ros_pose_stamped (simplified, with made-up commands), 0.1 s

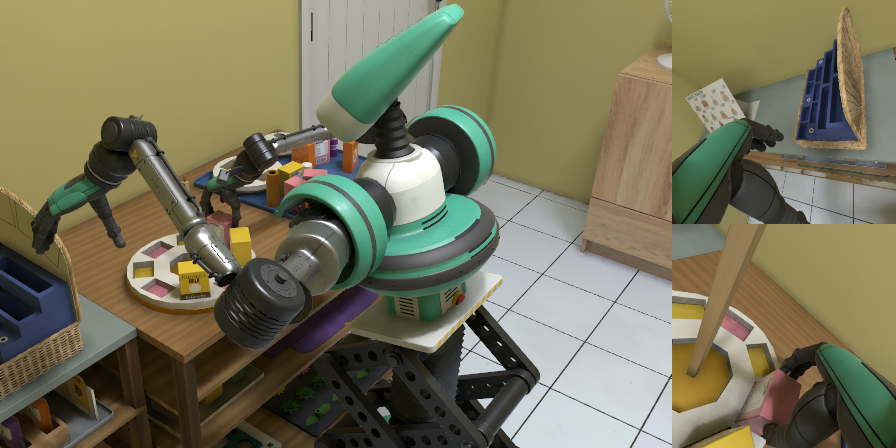R 517 29 856, 0 1 -100, 100 7 0, 56, tips 14 11 124, 24 82 125, 6 82 125, -10 43 56, -22 42 51. L 359 491 1087, -1 0 -100, -81 -59 1, 96, tips 15 12 123, 21 -106 124, 4 -106 125, -13 -107 122, -28 -104 102. Base. Camera -585 1079 1753, 51 -69 -52, -80 -60 2
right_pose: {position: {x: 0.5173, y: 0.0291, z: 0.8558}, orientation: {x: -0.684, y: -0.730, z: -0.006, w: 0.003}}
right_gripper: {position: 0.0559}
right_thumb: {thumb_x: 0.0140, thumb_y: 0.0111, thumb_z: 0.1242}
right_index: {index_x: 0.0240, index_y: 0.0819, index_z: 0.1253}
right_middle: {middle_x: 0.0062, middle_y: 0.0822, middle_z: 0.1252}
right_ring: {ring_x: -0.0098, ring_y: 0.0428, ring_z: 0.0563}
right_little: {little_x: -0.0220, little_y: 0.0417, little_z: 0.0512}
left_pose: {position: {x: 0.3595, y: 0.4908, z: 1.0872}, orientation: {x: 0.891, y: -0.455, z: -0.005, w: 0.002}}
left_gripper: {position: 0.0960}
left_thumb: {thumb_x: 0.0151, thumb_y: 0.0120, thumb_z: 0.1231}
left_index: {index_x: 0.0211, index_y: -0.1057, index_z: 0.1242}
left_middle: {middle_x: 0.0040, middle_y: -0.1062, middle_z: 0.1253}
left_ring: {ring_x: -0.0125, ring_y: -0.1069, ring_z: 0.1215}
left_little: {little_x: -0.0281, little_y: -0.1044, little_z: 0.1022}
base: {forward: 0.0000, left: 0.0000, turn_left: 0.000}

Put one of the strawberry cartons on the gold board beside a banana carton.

right_pose: {position: {x: 0.5169, y: 0.0293, z: 0.8535}, orientation: {x: -0.684, y: -0.730, z: -0.005, w: 0.004}}
right_gripper: {position: 0.0410}
right_thumb: {thumb_x: 0.0160, thumb_y: 0.0291, thumb_z: 0.1221}
right_index: {index_x: 0.0234, index_y: 0.0729, index_z: 0.1245}
right_middle: {middle_x: 0.0065, middle_y: 0.0740, middle_z: 0.1241}
right_ring: {ring_x: -0.0100, ring_y: 0.0422, ring_z: 0.0557}
right_little: {little_x: -0.0217, little_y: 0.0418, little_z: 0.0513}
left_pose: {position: {x: 0.3594, y: 0.4903, z: 1.0875}, orientation: {x: 0.891, y: -0.455, z: -0.005, w: 0.002}}
base: {forward: 0.0002, left: -0.0001, turn_left: 0.000}
